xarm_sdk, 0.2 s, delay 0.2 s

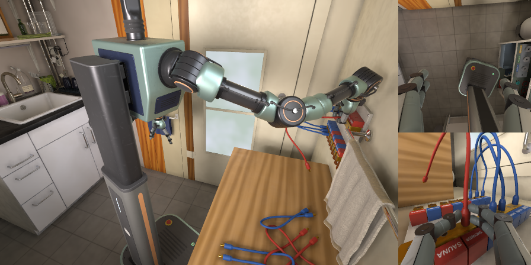R 629 -583 1120, 49 19 -85, 78 35 52, 9, tips 0 -12 144, 12 14 146, -12 15 146. L 272 257 837, 0 0 -100, 25 -97 0, 126, tips 0 75 145, 12 -74 147, -12 -74 147. Base. Camera -367 -660 1523, 64 58 -51, 67 -75 -2
right.set_servo_cartesian([629.4, -582.7, 1120.3, 148.3, 1.4, 113.2])
right.set_gripper_position(63)
right.move_thumb(0.0, -12.2, 143.6)
right.move_index(11.5, 13.7, 146.0)
right.move_middle(-11.5, 15.0, 145.8)
left.set_servo_cartesian([272.0, 256.6, 837.2, 179.9, -0.2, 14.4])
left.set_gripper_position(850)
left.move_thumb(0.0, 75.1, 145.4)
left.move_index(11.5, -74.1, 146.5)
left.move_middle(-11.5, -74.1, 146.5)
base.move(0.0, 0.0, 0.0)

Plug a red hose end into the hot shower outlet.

right.set_servo_cartesian([635.9, -600.1, 1121.5, 148.1, 3.1, 112.0])
right.set_gripper_position(0)
right.move_thumb(0.0, 18.9, 123.3)
right.move_index(11.5, -13.3, 132.2)
right.move_middle(-11.5, -12.0, 132.2)
left.set_servo_cartesian([272.4, 256.2, 837.2, 180.0, -0.2, 14.4])
base.move(-0.1, 0.1, 0.0)
